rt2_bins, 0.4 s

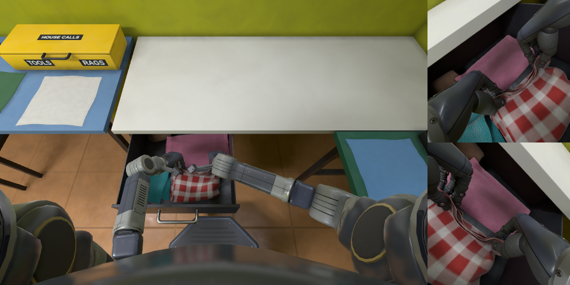R 382 -1 654, -19 1 -98, 97 14 -19, 0, tips 16 37 125, 21 53 126, 5 53 126, -13 48 122, -28 49 109. L 379 137 653, -19 -22 -96, -94 31 11, 0, tips 17 -39 124, 22 -54 127, 3 -54 126, -11 -47 119, -27 -49 110. Base. Head 0 62. Camera 97 0 1444, 47 0 -88, 0 -100 0

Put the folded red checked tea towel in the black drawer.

0 146 127 124 128 132 129 255 128 128 128 128 128 128 128 128 128 128 128 128 128 128 128 140 128 124 128 130 126 255 128 128 128 128 128 128 128 128 128 128 128 128 128 128 128 128 128 128 128 128
